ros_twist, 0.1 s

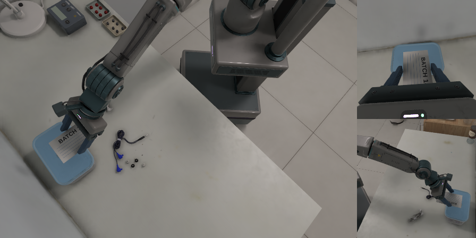R 624 561 120, 49 44 -75, 67 -74 0, 75. Camera 385 725 799, -9 -33 -94, -100 -1 9

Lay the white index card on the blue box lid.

twist: {linear: {x: 0.108, y: 0.083, z: -0.030}, angular: {x: 0.00, y: 0.00, z: 0.00}}
gripper: {position: 0.072}
